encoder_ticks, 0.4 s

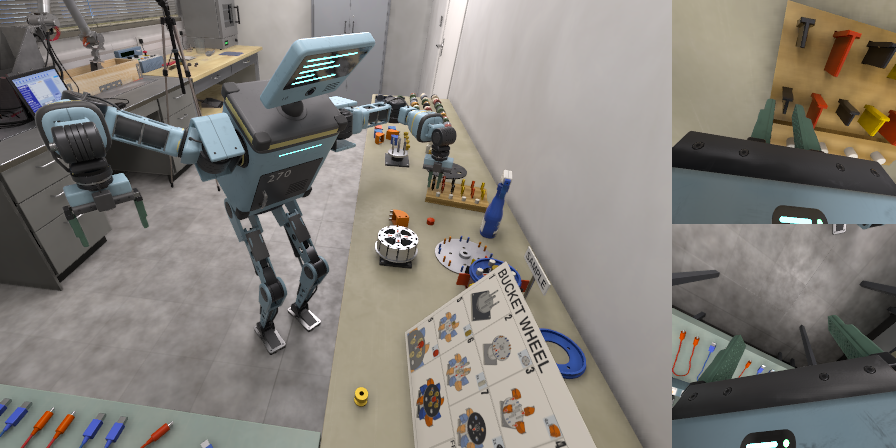R joints 75 125 -37 109 117 -93 -3, 274 -577 240, 0 0 -100, 0 100 0, 110. L joints 124 99 -97 113 88 -87 -44, 357 539 44, 0 0 -100, 85 53 0, 24. Torso joints 353. Base. Camera 1066 -606 708, -62 54 -57, 64 77 3
2898,3469,1631,3294,3381,990,2016,110,3457,3174,949,3335,3049,1062,1550,24,353,0,0,2048

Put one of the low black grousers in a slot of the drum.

2898,3469,1630,3294,3381,990,2016,110,3458,3174,949,3336,3049,1062,1550,0,353,0,0,2048
